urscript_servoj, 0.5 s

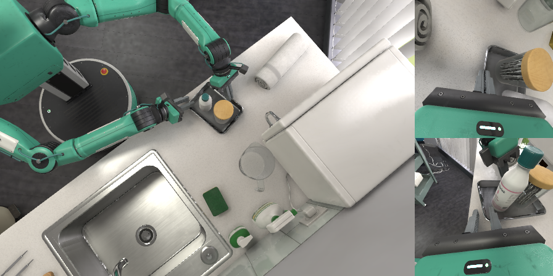R joints 79 -20 -80 58 -96 40 -34, 564 434 29, 9 84 -54, 95 10 30, 24. L joints 34 68 -13 91 -105 75 23, 645 575 23, 59 -14 -80, 19 -93 30, 2. Torso joints 527. Camera 847 305 1162, -11 9 -99, 62 79 0
servoj([1.3790, -0.3461, -1.3881, 1.0114, -1.6721, 0.6904, -0.5913]) # right
rq_move(199) # right
servoj([0.5988, 1.1817, -0.2293, 1.5872, -1.8394, 1.3148, 0.4079]) # left
rq_move(250) # left
set_torso([0.527])

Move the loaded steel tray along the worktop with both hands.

servoj([1.3717, -0.2172, -1.4201, 1.3002, -2.2097, 0.6210, 0.2401]) # right
servoj([0.5964, 1.1809, -0.2304, 1.5880, -1.8446, 1.3108, 0.4116]) # left
rq_move(255) # left
